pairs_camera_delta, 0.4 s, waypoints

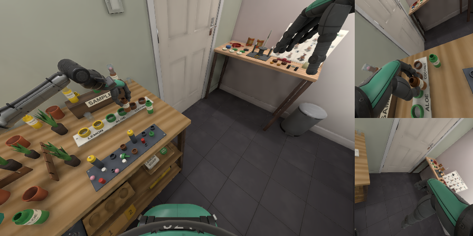R 275 -144 278, 1 66 75, 0 -75 66, 96, tips 15 -12 123, 21 106 124, 4 106 125, -13 107 122, -28 104 102. L -250 -77 554, 1 66 75, -35 70 -62, 25, tips 15 -27 124, 24 -67 126, 6 -67 125, -10 -40 59, -21 -40 53. Base. Head 0 42. Camera 463, 0 -66 -75

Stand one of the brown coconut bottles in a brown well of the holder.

R: position x=+0 y=+0 z=+0 | L: position x=+3 y=-40 z=+34 rotation rx=+0.3 ry=-1.3 rz=-0.9 grip=-15 thumb thumb_x=+1 thumb_y=-10 thumb_z=-2 index index_x=-1 index_y=+6 index_z=-1 middle middle_x=+0 middle_y=+4 middle_z=-1 ring ring_x=-1 ring_y=-2 ring_z=-2 little little_x=+0 little_y=-1 little_z=-1 | base forward=+0 left=+0 turn_left=+0.0
